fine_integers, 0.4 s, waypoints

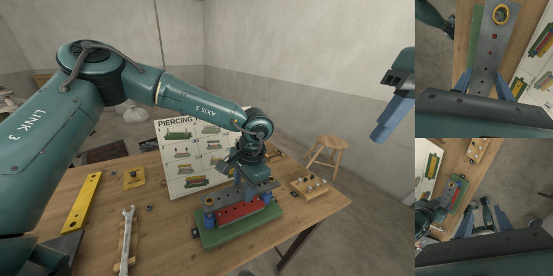R 367 -235 359, 0 0 -100, -18 -98 0, 46. L 398 -17 133, 0 -1 -100, 82 57 0, 50. Base. Camera 117 21 473, 83 20 -53, 23 -97 0
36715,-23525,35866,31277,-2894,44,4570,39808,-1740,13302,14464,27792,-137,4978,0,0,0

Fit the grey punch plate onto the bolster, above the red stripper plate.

36697,-23501,35863,31275,-2893,54,4570,39327,-1862,13142,14482,27810,-134,3982,6,4,-1
